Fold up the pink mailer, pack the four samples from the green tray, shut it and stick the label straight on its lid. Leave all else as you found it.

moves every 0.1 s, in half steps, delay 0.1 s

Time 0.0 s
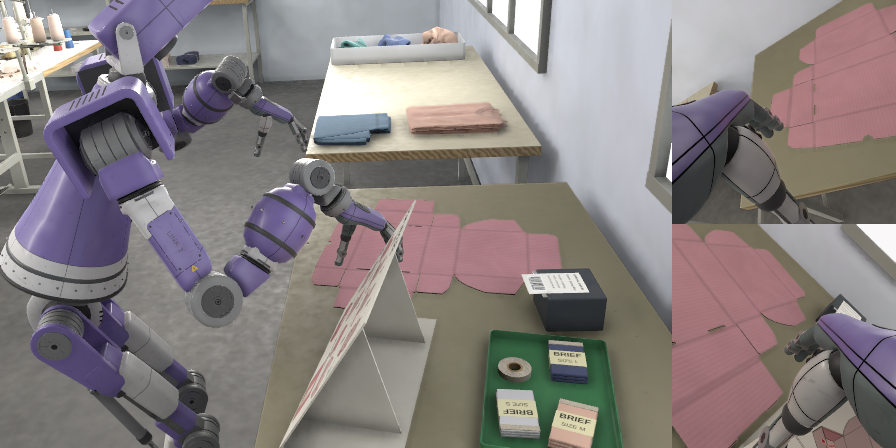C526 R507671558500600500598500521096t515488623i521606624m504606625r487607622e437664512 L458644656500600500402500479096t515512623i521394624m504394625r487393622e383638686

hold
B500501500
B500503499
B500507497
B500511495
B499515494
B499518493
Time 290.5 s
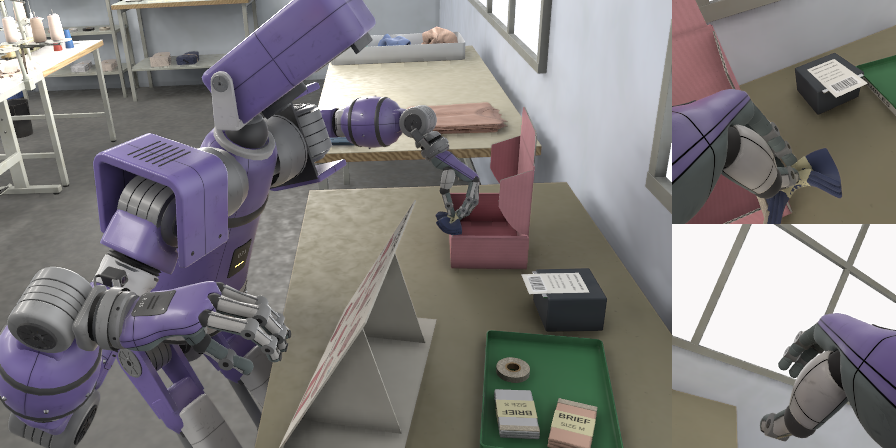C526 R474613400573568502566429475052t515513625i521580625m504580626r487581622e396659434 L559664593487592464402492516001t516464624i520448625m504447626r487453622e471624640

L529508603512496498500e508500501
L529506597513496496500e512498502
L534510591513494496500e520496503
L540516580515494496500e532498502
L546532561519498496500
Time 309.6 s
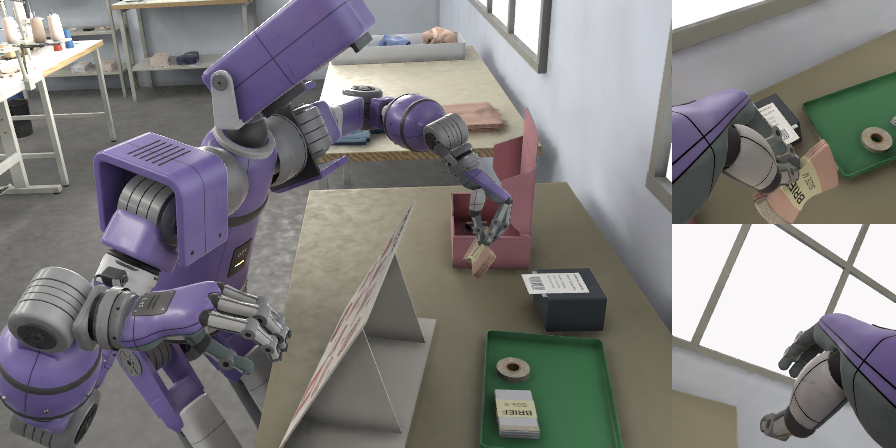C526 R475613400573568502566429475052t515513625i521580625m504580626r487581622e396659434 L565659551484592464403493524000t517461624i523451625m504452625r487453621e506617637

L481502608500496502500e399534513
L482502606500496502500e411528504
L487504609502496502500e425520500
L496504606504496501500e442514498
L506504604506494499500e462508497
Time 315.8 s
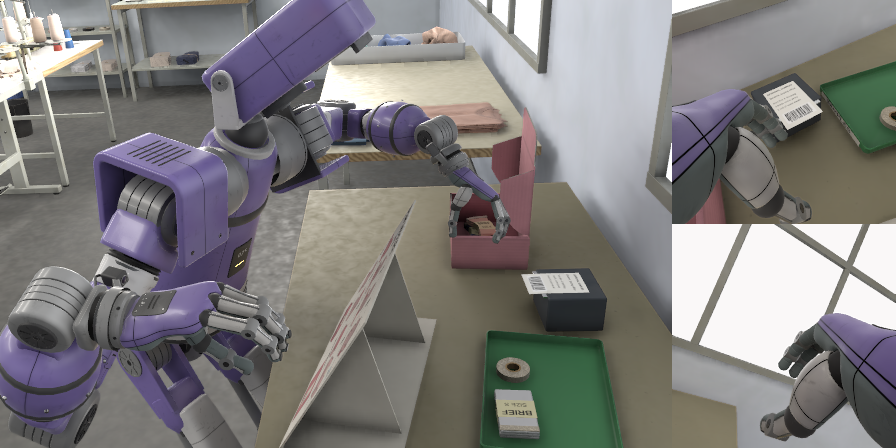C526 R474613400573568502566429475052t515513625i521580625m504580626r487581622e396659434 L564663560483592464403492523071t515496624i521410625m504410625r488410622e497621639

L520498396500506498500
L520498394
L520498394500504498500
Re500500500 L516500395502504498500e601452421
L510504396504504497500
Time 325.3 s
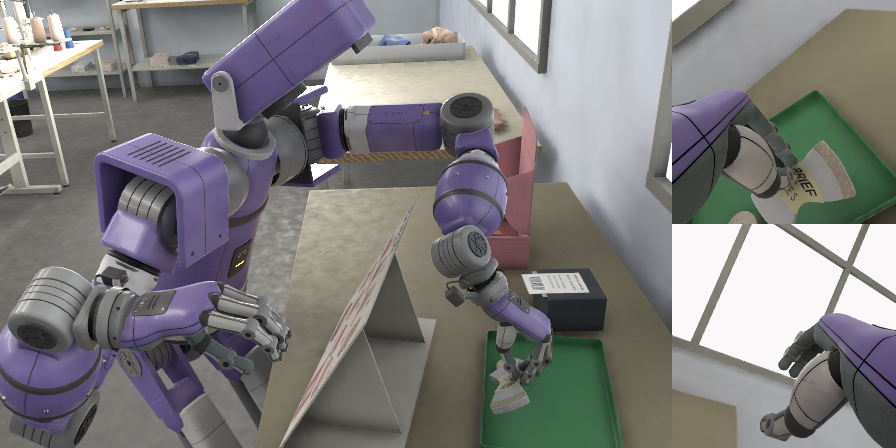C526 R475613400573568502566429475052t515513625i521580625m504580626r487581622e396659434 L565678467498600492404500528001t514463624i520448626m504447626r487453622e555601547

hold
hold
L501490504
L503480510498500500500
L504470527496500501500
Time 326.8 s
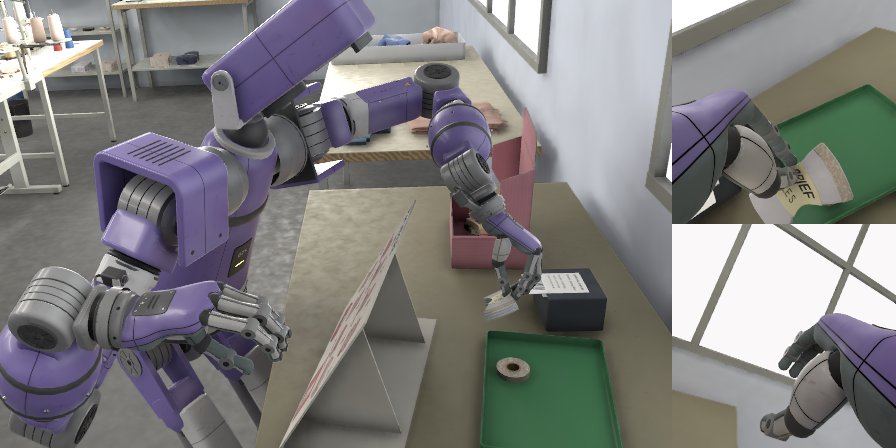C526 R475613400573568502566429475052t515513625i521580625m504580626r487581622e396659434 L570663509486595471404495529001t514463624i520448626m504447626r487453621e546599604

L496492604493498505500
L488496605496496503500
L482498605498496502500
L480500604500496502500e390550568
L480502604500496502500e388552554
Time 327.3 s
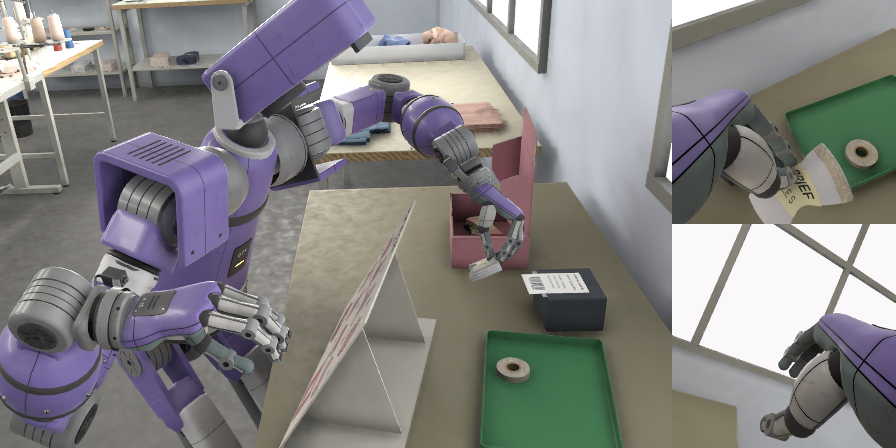C526 R475613400573568502566429475052t515513625i521580625m504580626r487581622e396659434 L568661537484592465404493527001t514463624i520448626m504447626r487453621e521609630

L480504606500496502500e385546543
L480502604500496502500e389536531
L480502606500494502500e392532520
L480500604500494502500e402524511
L484504603502496502500e417518505
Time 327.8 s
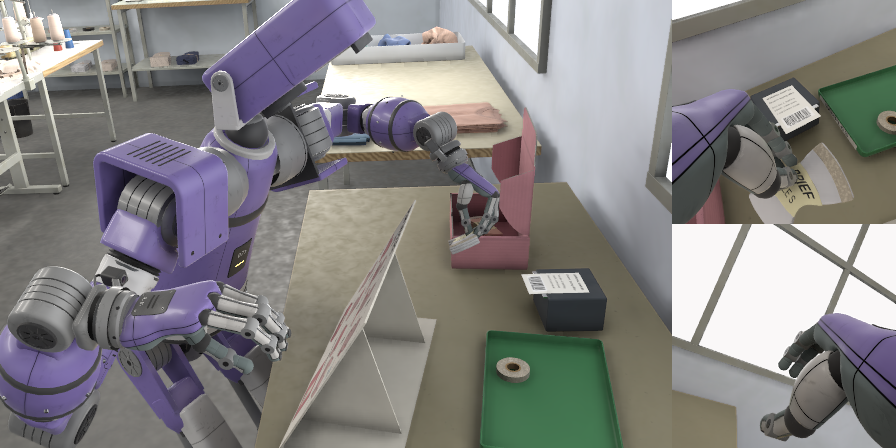C526 R474613400573568502566429475052t515513625i521580625m504580626r487581622e396659434 L562661565485591463403493522001t514463624i520448626m504447626r487453621e491620640

L490504602502496500500e429512501
L503504599506494499500e454508498
L515506599510494497500e474502499
L527508597513494496500e494498499
L538510592515494496500e504494503
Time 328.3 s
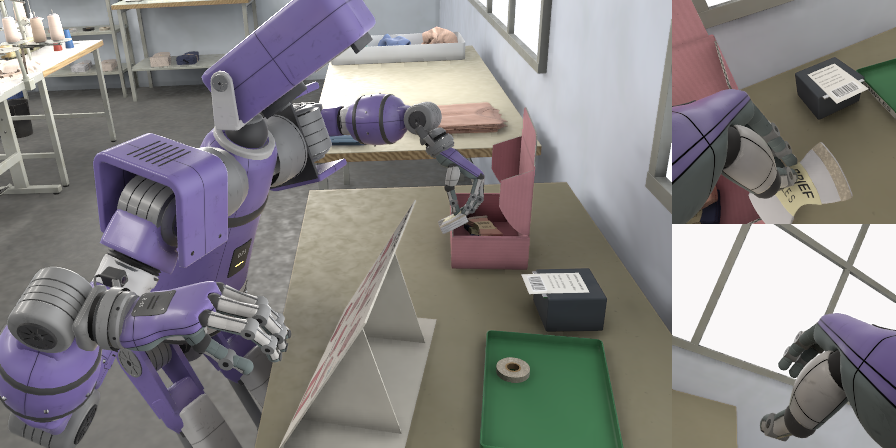C526 R474613400573568502566429475052t515513625i521580625m504580626r487581622e396659434 L561662592487593465402492517001t514463624i520448626m504447626r487453621e475624640

L548518579517494494500e520494503
L552528562519494494500e532492502
L553544539521496495500e540492501
L548560519523498495500e544492500
L539574497525500497500e547494498
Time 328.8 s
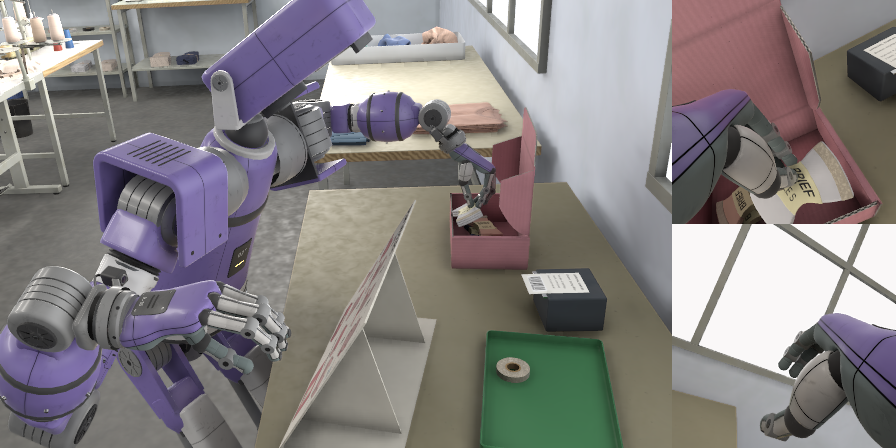C526 R474613400573568502566429475052t515513625i521580625m504580626r487581622e396659434 L574669612492597479401495511001t514463624i520448626m504447626r487453622e481622641

L531578482525500497500e547496496
L521574479523500497500
L510562483517500496500
L505546491510500497500
L505532495
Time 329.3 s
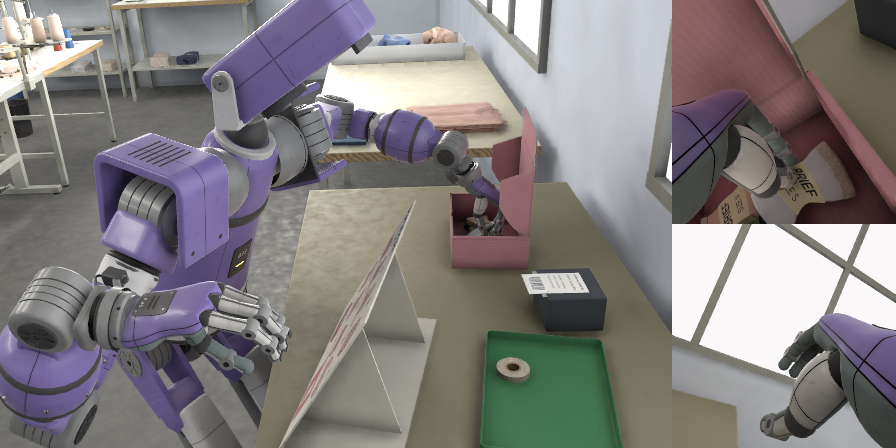C526 R475613400573568502566429475052t515513625i521580625m504580626r487581622e396659434 L581688610495600499401495510001t514463624i520448626m504447626r487453621e492620640

L504520499
L502510498
hold
L500502500
Lt503484495
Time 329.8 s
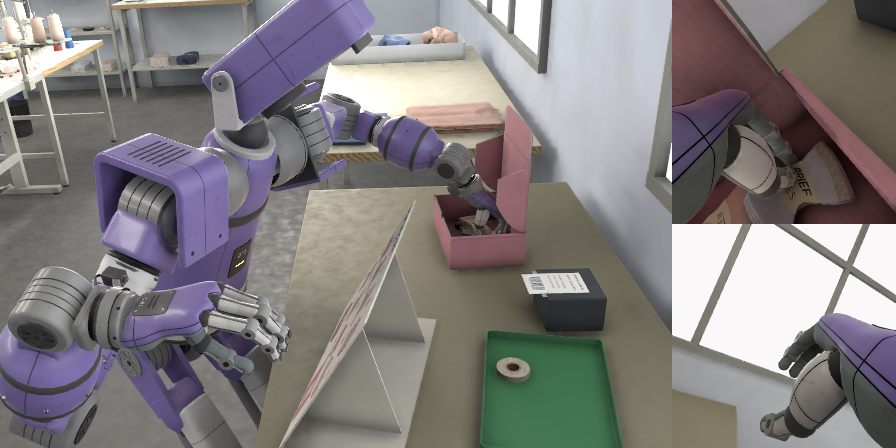C526 R475613400573568502566429475052t515513625i521580625m504580626r487581622e396659434 L582693609495600501401495510001t514463623i520448626m504447626r487453621e495620640

L500500500
hold
Lt503483494i500512495m501507497
Lt502488496i500507497m500502498r500496501
L498500502t501507500i500489501m500486501r499484503
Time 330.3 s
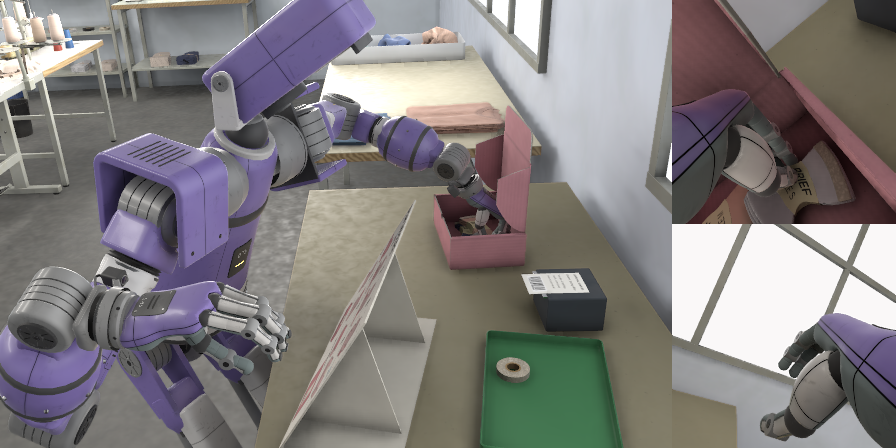C526 R474613400573568502566429475052t515513625i521580625m504580626r487581622e396659434 L582693609495600501401495510000t514463624i522448626m504447626r487453622e495620640

L494500501t501528501i500468501m500467500r498467502
L492500501t501536500i499466500m500465499r499462499
L490498503t500531500m500475499r501472498
L489492505500496500500t500521498i499486498m500488499r502486498e482510502
L489484509500490500500t500508499i500493499m500494499r502494499
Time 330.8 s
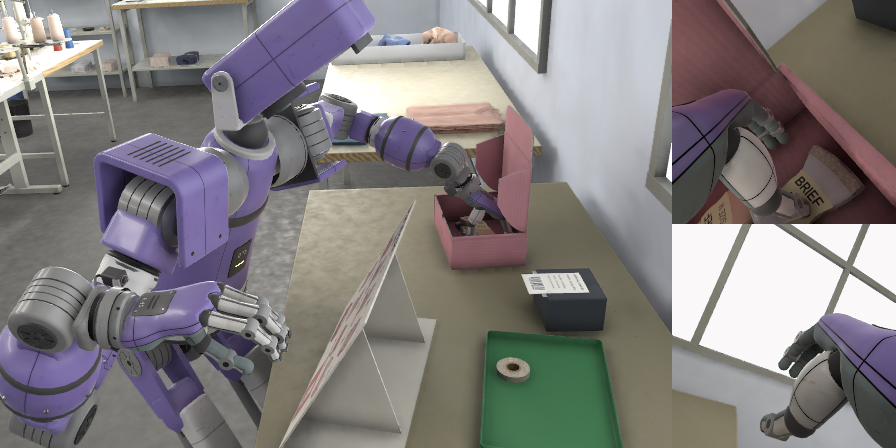C526 R475613400573568502566429475052t515513625i521580625m504580626r487581622e396659434 L580693610495600501401495510070t515497625i521413626m504410626r486411622e493620640

L486472512498488500500t500501500m500498500
L481458518492486501500t500497501
L477442521486486500500r500499500
L469432518482490502500t500498500e445504503
L458430511478496501500
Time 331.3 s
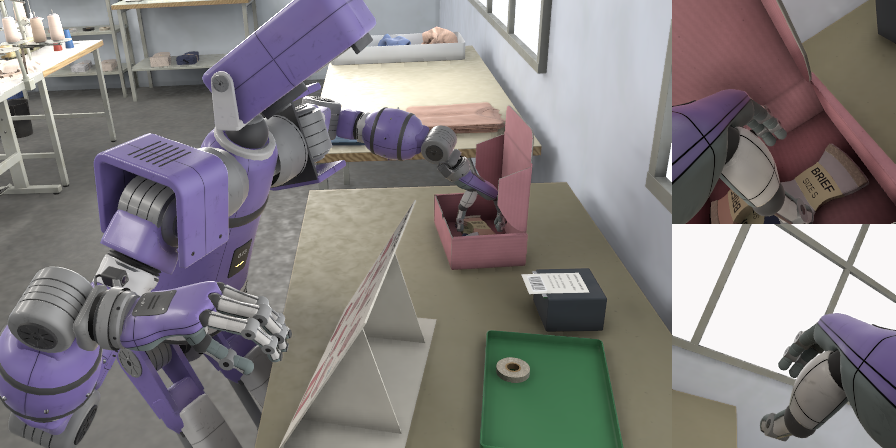C526 R475613400573568502566429475052t515513625i521580625m504580626r487581622e396659434 L575682614496600493400496499077t515500625i521408625m504407625r488408622e484621641

L452434494474500500500
L449448471473502502500
L453460445475504503500e460510495
L462474422479506503500e478514495
L470480405481508504500e498508498
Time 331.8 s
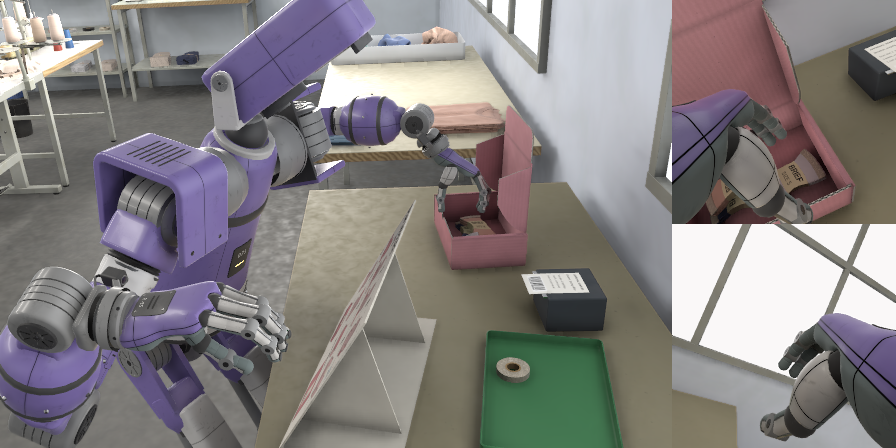C526 R474613400573568502566429475052t515513625i521580625m504580626r487581622e396659434 L563667606494596471400494500076t515499624i521408625m504407625r488407622e470623640

L479484400483508504500e516502500
L490488398487508504500e532500504
L502492397492510503500e554496505
L512494397496510501500e574492504
L518496395498510500500e589490500
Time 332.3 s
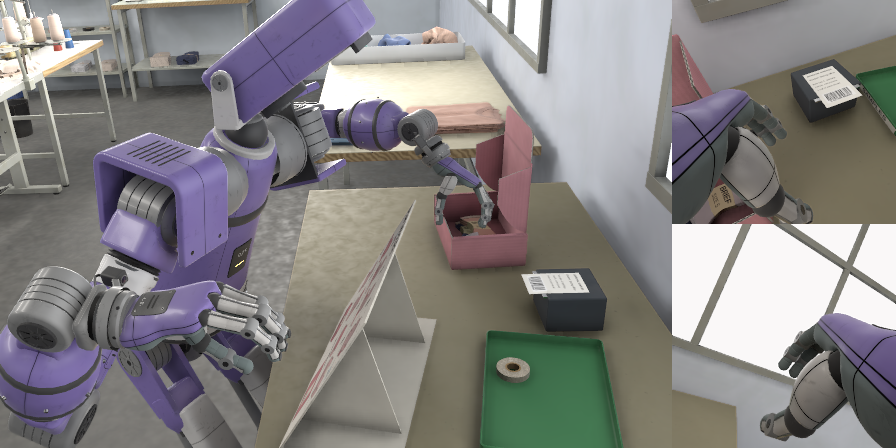C526 R474613400573568502566429475052t515513625i521580625m504580626r487581622e396659434 L559664578489592462401492509076t515499624i521408625m504407625r488407622e476623641

L521498392500512498500e606480492
L523498392500512498500e613472485
L522498394500510498500e619466472
L524498394500510498500
L524498394500510498500
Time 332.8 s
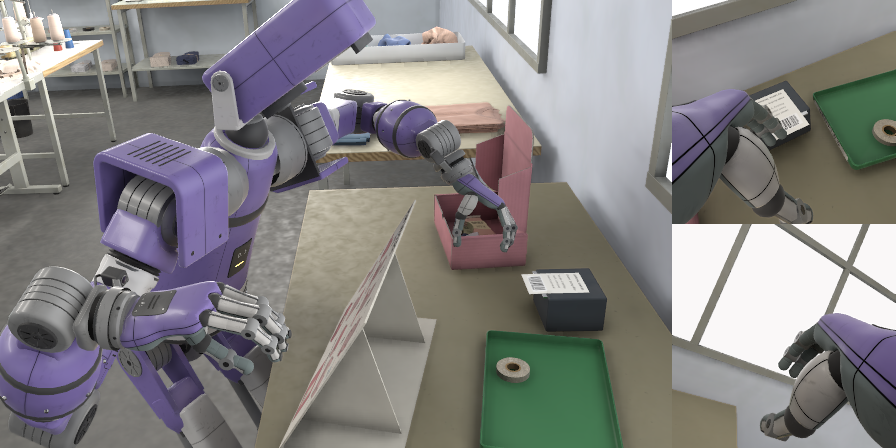C526 R475613400573568502566429475052t515513625i521580625m504580626r487581622e396659434 L565663550486592464402492519076t515499624i521408625m504407625r488407622e504617637

L522498394502510498500
L520500398502512498500
L517502405502516498500
L513502417503520494500
L509506433503524492500
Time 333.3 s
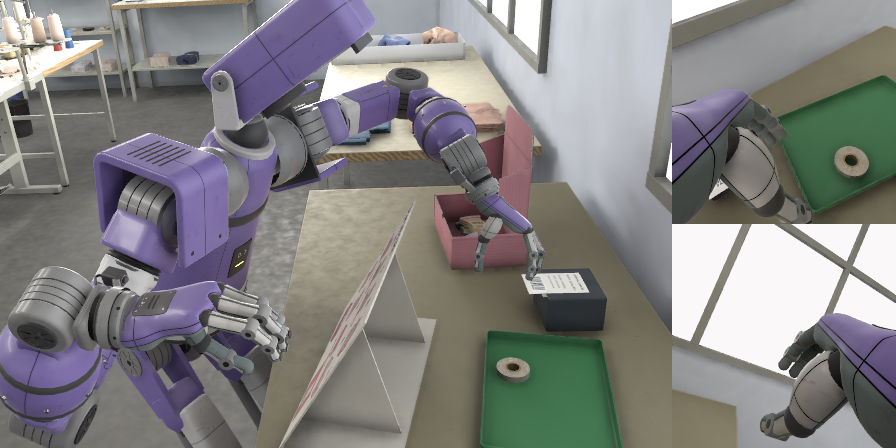C526 R475613400573568502566429475052t515513625i521580625m504580626r487581622e396659434 L570663523483593468405493531076t515499624i521408625m504407625r488407622e533603620

L505508446505528491500
L500512456507530491500
L499512462508532489500
L499512464508534489500
L497514463508536489500
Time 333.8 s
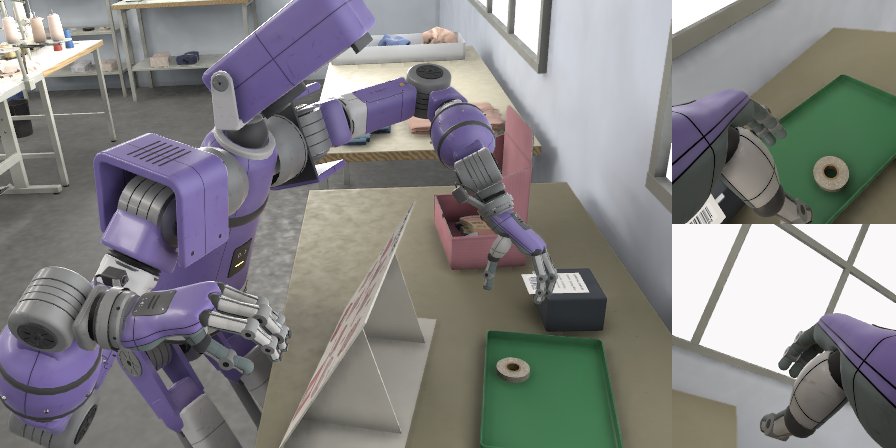C526 R475613400573568502566429475052t515513625i521580625m504580626r487581622e396659434 L571666510484596478417498555076t515499624i521408625m504407625r488407622e544599607

L497514461508536489500
L497514463508534489500
L497514463508532489500
L497518465508532489500
L498526467507530491500
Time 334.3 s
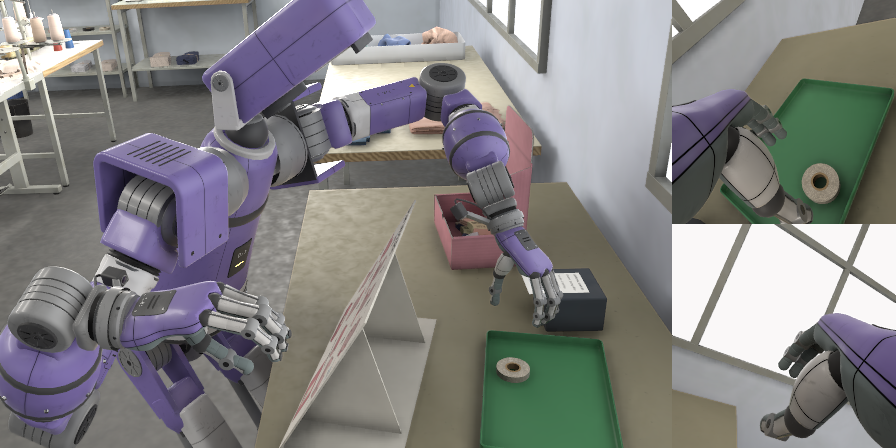C526 R474613400573568502566429475052t515513625i521580625m504580626r487581622e396659434 L570670501488599490438501579076t515499624i521408625m504407625r488407622e550598596

L500536474505524493500e516498458
L498542482503516494500e513512465
L499540490503510496500e509528481
L499534496e505530493
L500522498e503520496
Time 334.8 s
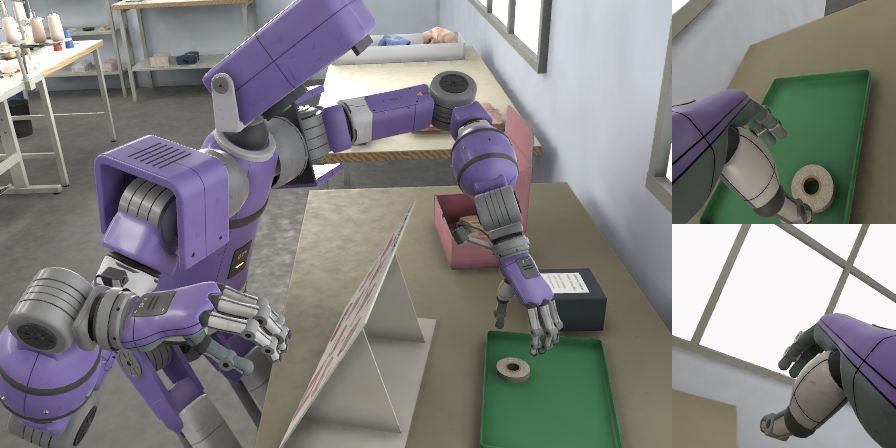C526 R474613400573568502566429475052t515513625i521580625m504580626r487581622e396659433 L570680496492600496453500588076t515499624i521408625m504407625r488407622e553600587

Le500510500
hold
L500500502
hold
L500506500
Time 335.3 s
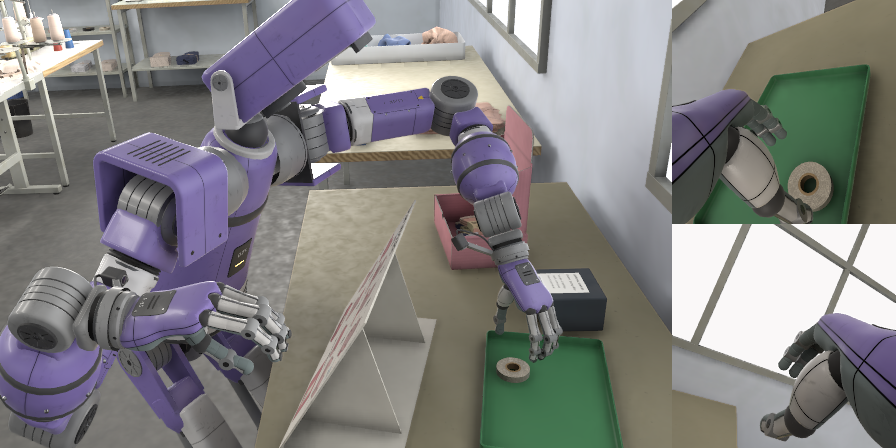C526 R475613400573568502566429475052t515513625i521580625m504580626r487581622e396659434 L570682496492600496453500588076t515499624i521408625m504407625r488407622e553603587

L498520500
L496534499
L496544499
L498544500
L500538500
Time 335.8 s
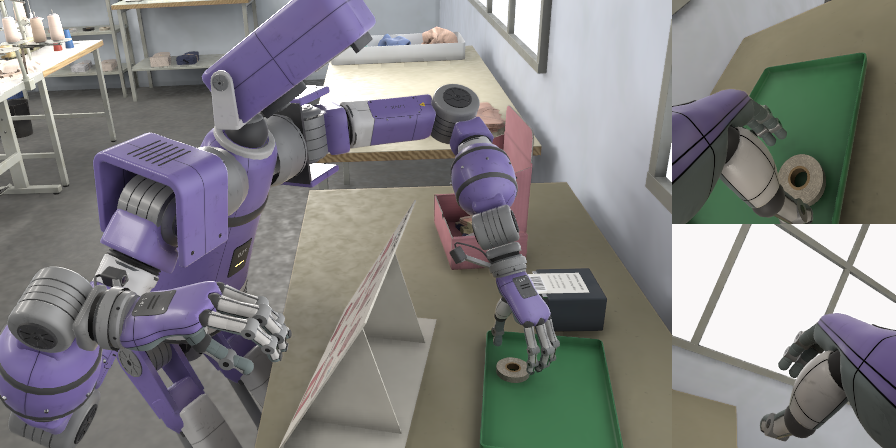C526 R474613400573568502566429475052t515513625i521580625m504580626r487581622e396659434 L569690496492600496453500588076t515499624i521408625m504407625r488407622e554606585

L500530500
L500522502
L500514500
hold
hold
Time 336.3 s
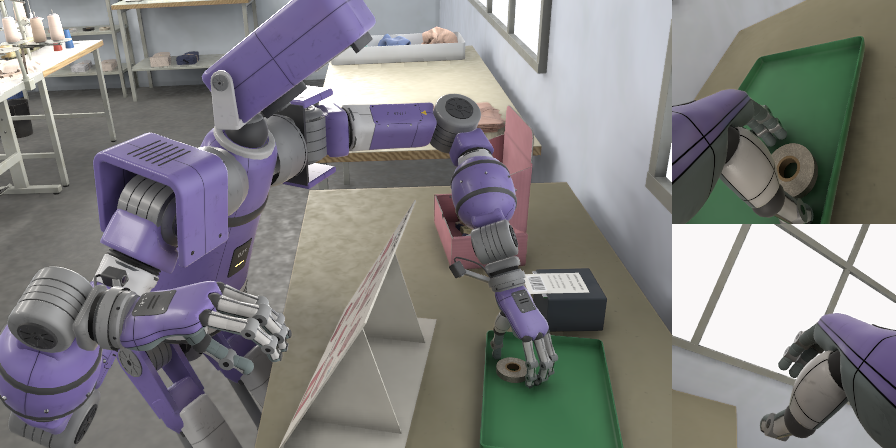C526 R474613400573568502566429475052t515513625i521580625m504580626r487581622e396659434 L569696496492600496453500588076t515499624i521408625m504408625r488407622e554611584

hold
Lt500494500i500506500m500506500r500505500
Lt500488500i500511500m500511500r500510500
L500500502t500487500i500512500m500512500r500511500
Lt500493500i500506500
L500500500t500496500i500502500m500501500r500506500
Lt500492500i500505500m500502500r500506500
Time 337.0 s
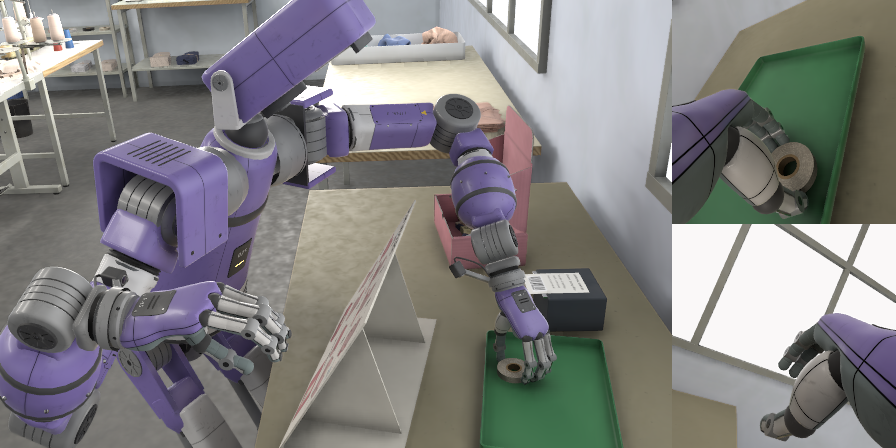C526 R474613400573568502566429475052t515513625i521580625m504580626r487581622e396659434 L569696496493600496453500588053t515487624i521419625m504419625r488418622e554611584

Lt500489499i500507500m500503500
Lt500489498i500507499m500504499r500504500
Lt501490498i500508499m500505499r500504500
Lt501491499i500508499m500505499r500504500
Lt501493500i500506500m500504500
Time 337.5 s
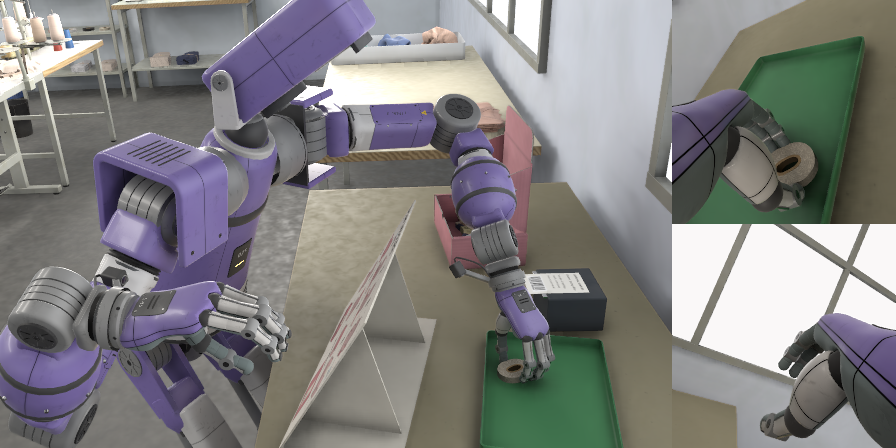C526 R474613400573568502566429475052t515513625i521580625m504580626r487581622e396659434 L569696496492600496453500588042t515480624i521423625m504422625r488425622e554611584

L500498500t500494500r500503500
Lt500495500
L500498500t500496500m500503500r500503500
L500494500t500497500i500504500
L500488500
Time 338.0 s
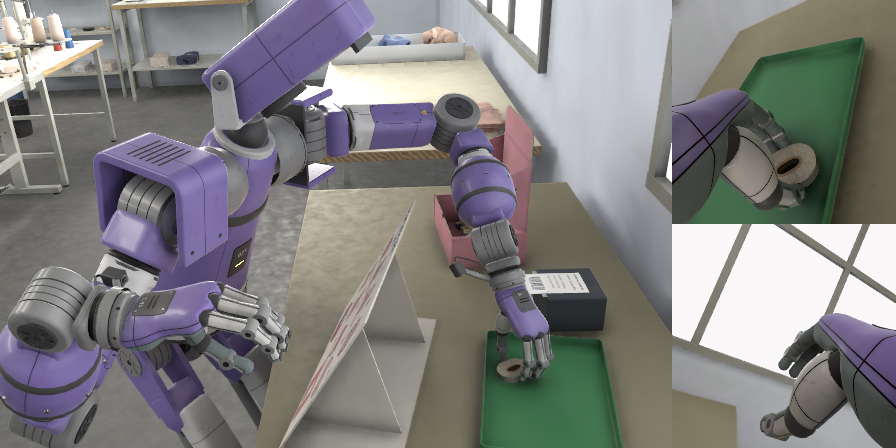C526 R474613400573568502566429475052t515513625i521580625m504580626r487581622e396659434 L569695496492600496453500588041t515481625i521425626m504424625r488430622e554611584

L500476500t500496499
L498460500t500496499r500501500e499470506
L500448500t500496499i500503499
L500444500t500496500
L500450500t500496500
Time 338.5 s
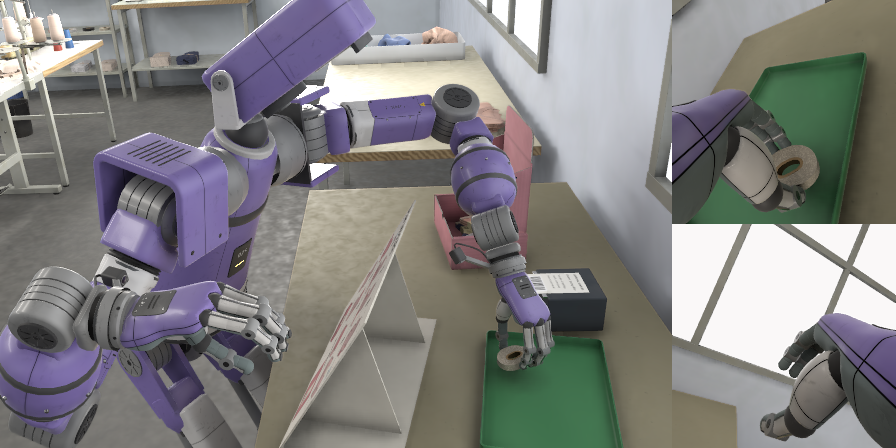C526 R475613400573568502566429475052t515513625i521580625m504580626r487581622e396659434 L569687496493600496453500588043t515483625i521425626m504425625r488432622e554606586

L500460500i500502500
L500474500
hold
hold
hold
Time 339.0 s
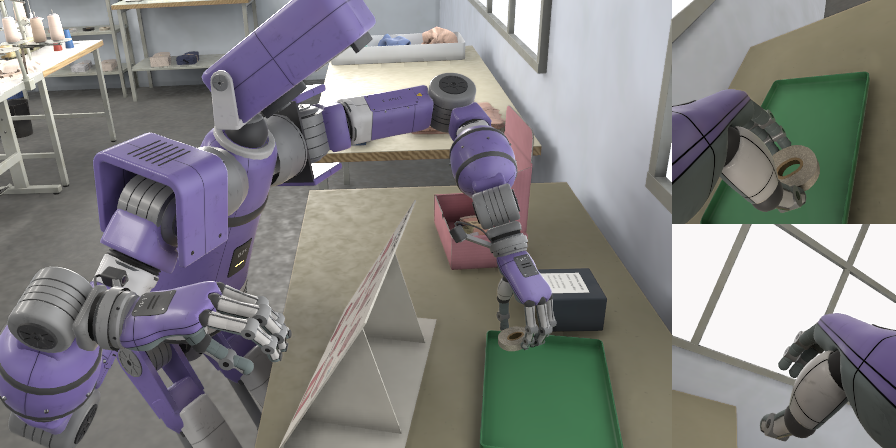C526 R474613400573568502566429475052t515513625i521580625m504580626r487581622e396659434 L569678496493600496453500588043t515483625i521425626m504425625r488432622e553601588

L500494502t500496500
L499486506500496502500
L502478512497488504500
L504476519495482505500
L502476527493476507500
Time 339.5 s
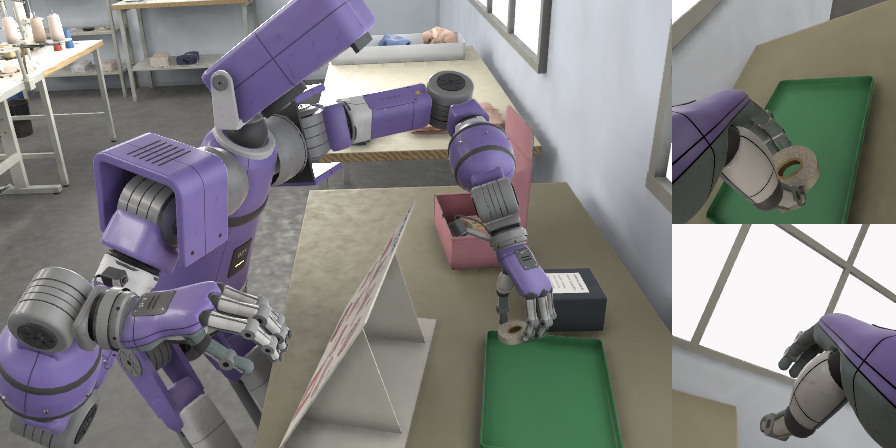C526 R474613400573568502566429475052t515513625i521580625m504580626r487581622e396659434 L569675498491599494448500585044t515484625i521425626m504425625r488432622e552600590

L504478533493470509500
L503480537492466511500e480502544
L503482537492466511500e481498540
L505482537492466511500
L505484539492466511500
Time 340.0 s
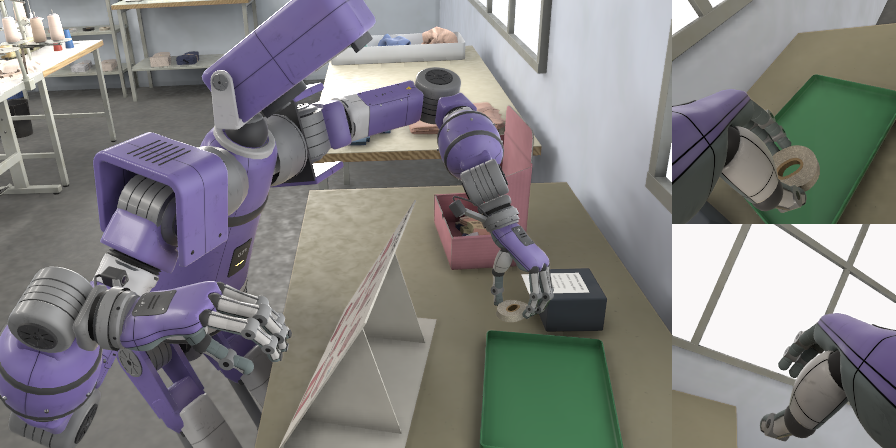C526 R475613400573568502566429475052t515513625i521580625m504580626r487581622e396659434 L570670506485598484426500567044t515484625i521425626m504425625r488432622e548601601

L503480537490466511500
L501484538492466511500
L503484539493468509500
L502486543493468509500
L497488554493472509500
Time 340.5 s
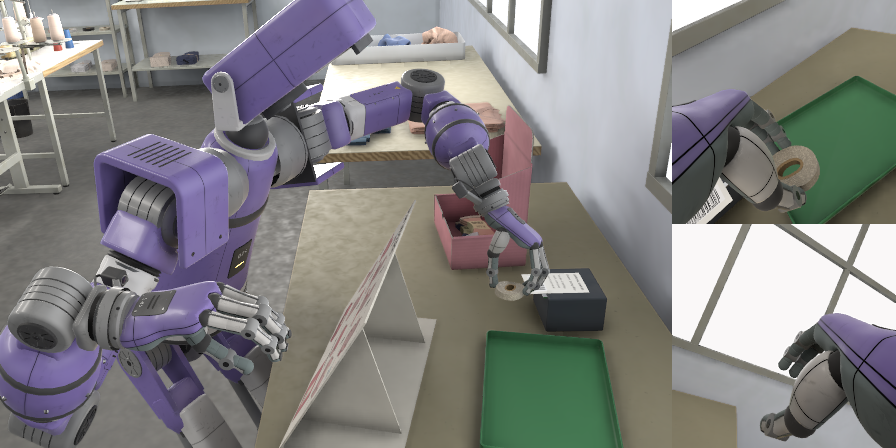C526 R475613400573568502566429475052t515513625i521580625m504580626r487581622e396659433 L571665516483594471409496541044t515484625i521425626m504425625r488432622e541603611

L491490567495476507500
L487496583497482506500
L481500596497486504500
L478500602498488502500
L478500604500490500500
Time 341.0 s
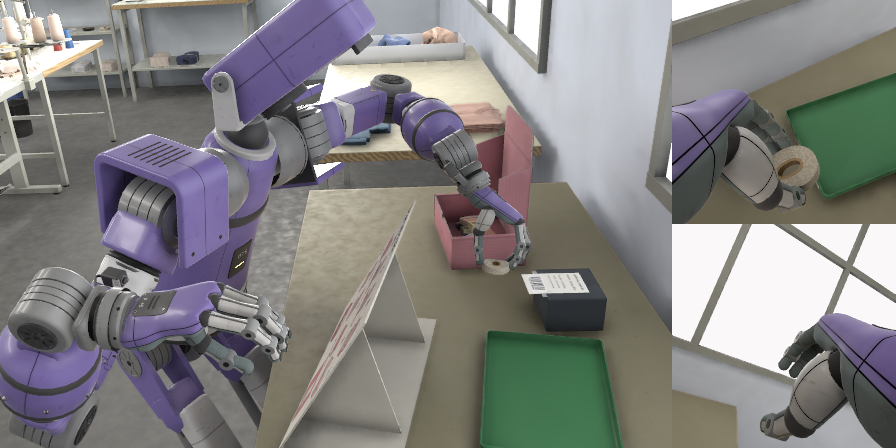C526 R475613400573568502566429475052t515513625i521580625m504580626r487581622e396659433 L568663537485592464403493523044t515484625i521425626m504425625r488432622e525608627

L478502604500490502500e384532553
L478502606500490502500e382534541
L476502606500490502500
L478504604500490502500
L479502608500490502500
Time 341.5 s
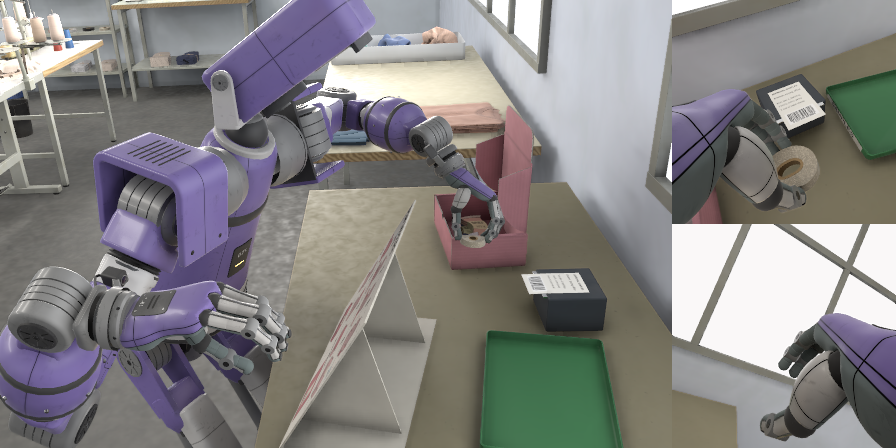C526 R475613400573568502566429475052t515513625i521580625m504580626r487581622e396659434 L562663565487592462401492514044t515484625i521425626m504425625r488432622e494616640

L482502605500490500500e407510502
L492504604504490501500e428508498
L502506603508490499500e450500497
L513508601512492498500e470496498
L523508598514492498500e490500499
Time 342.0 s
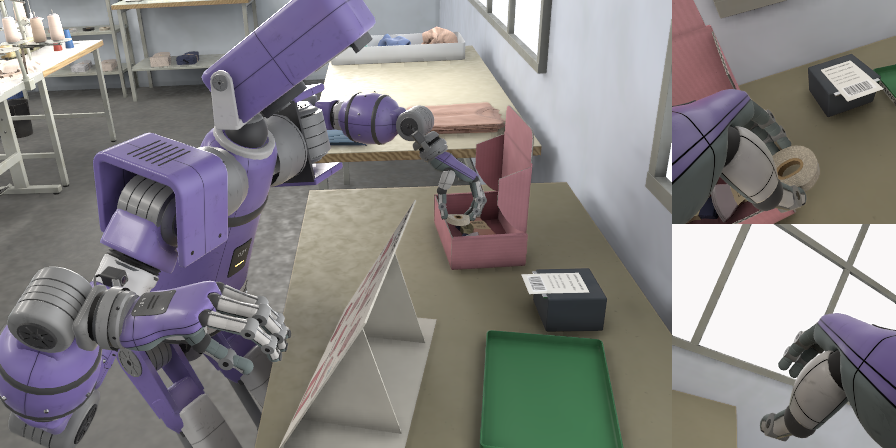C526 R475613400573568502566429475052t515513625i521580625m504580626r487581622e396659434 L560665593491593464400492504044t515484625i521425626m504425625r488432622e471617641

L534512589516492498500e510496501
L540520578519494496500e520492503
Re500500500 L543534556523496497500e534494503
L546548534525498497500
L539562509524500499500
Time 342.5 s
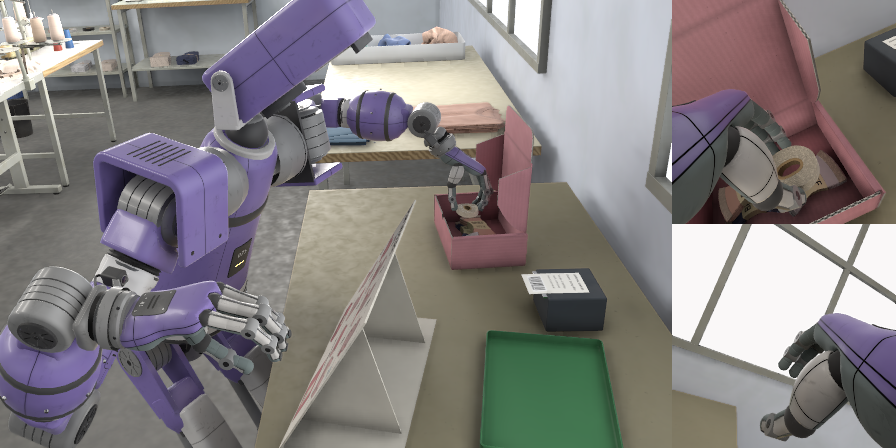C526 R474613400573568502566429475052t515513625i521580625m504580626r487581622e396659434 L569671614495598480400494498044t515484625i521425626m504425625r488432622e474617642

L529570492526500500500
L518570484524500499500e547504496
L510560485518500500500e533512496
L506546489510500499500
L503532494
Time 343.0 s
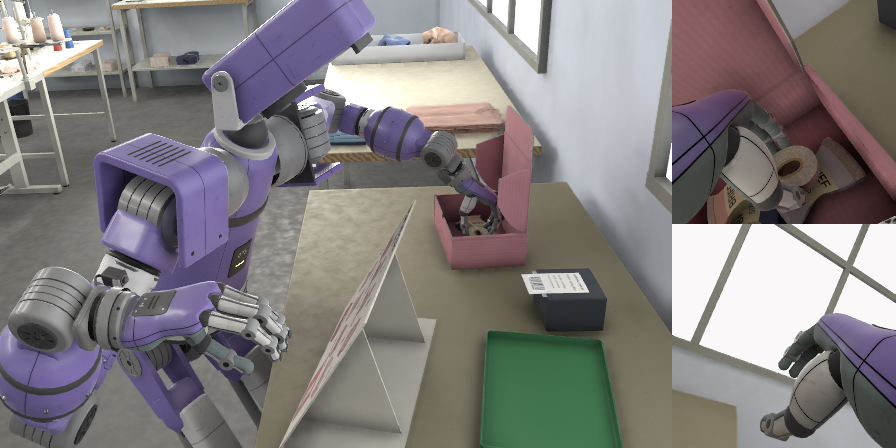C526 R475613400573568502566429475052t515513625i521580625m504580626r487581622e396659434 L575688613495600499400495498044t515484625i521425626m504425625r488432622e486617641

L502518498
L502512500
hold
hold
hold
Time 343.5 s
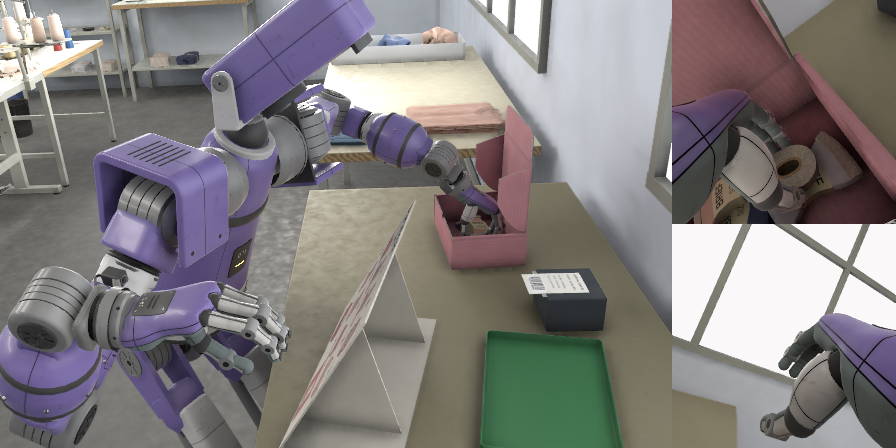C526 R475613400573568502566429475052t515513625i521580625m504580626r487581622e396659434 L576692612495600500400495497044t515484625i521425626m504425625r488432622e489617641

Lt500497499i500501500m500500499r499498500
Lt500503499i500495500m500494500r499490501
Lt500509499i500489500m500488500r500484500
Lt501511499i500488499m500487500
Lt501510500i500490499r500487499
Lt501505500i500495500
